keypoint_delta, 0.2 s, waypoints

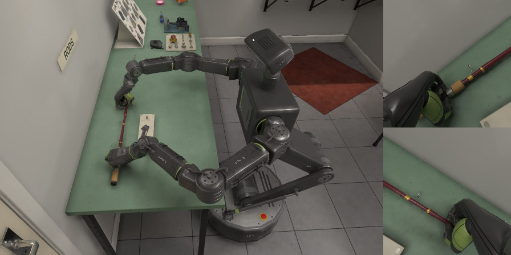R -325 942 1012, 22 96 -17, -97 20 -11, 0, tips 15 39 105, 19 56 107, 7 45 63, -10 43 56, -22 42 51. L -309 939 661, -26 97 3, 97 26 1, 3, tips 18 -36 105, 18 -62 108, 6 -45 62, -10 -43 56, -22 -42 51. Base. Camera 1741, 0 73 68, 100 -1 0

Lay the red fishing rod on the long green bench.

R501504502505499500496501499t507527477i507472475m500499501r500499500l500500500 L500503498496499500505501500t504473478i508532475m500501501r500501500l500500500 B500500500
